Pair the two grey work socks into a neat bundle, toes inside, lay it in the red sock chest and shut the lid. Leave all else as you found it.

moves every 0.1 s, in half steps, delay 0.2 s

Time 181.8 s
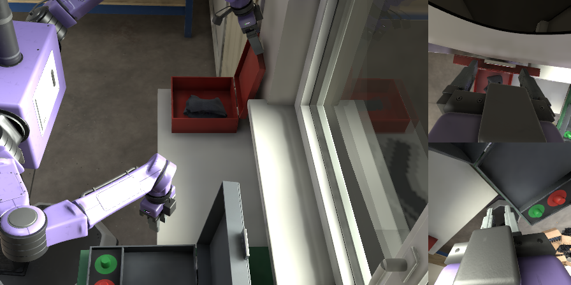C548 R486816452500600500451500413024e422747399 L557774599542591502505500400094e451724616

L506498500
L502500500500500500471
L498500500
L496500500
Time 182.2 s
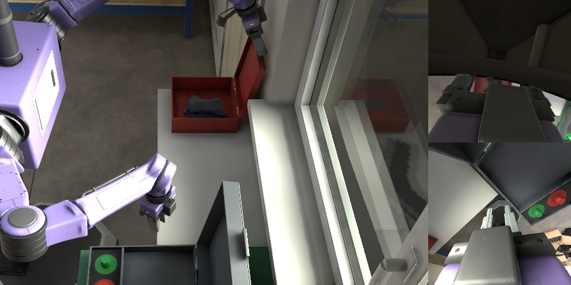C548 R485816452500600500451500413024e422747399 L559774599542591502505500400094e454726614

L492498500
L490498500e494500512
L482496499500500500494e487496519
L472494499
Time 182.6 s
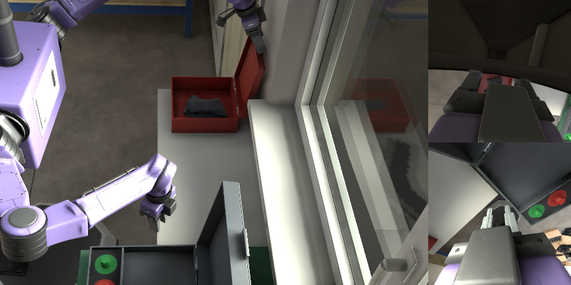C548 R486816452500600500451500413024e422747399 L559774599542591502505500400070e453725614

L448494496500500498500
L422494495
L396500494500502498500
L382510493e413480573
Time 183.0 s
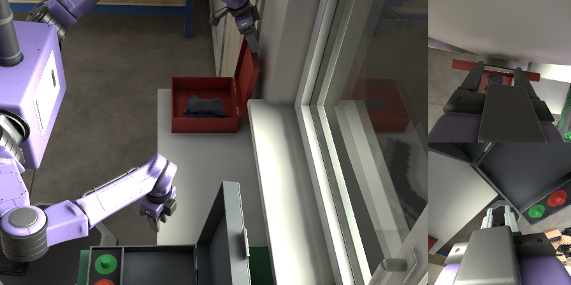C548 R486816452500600500451500413024e422747399 L553773599544590503506500400070e449723619

L378522493500500500500e413494573
L378536493500500500500e417508569
L382548493500500500500
L388560493498502500500e429534563
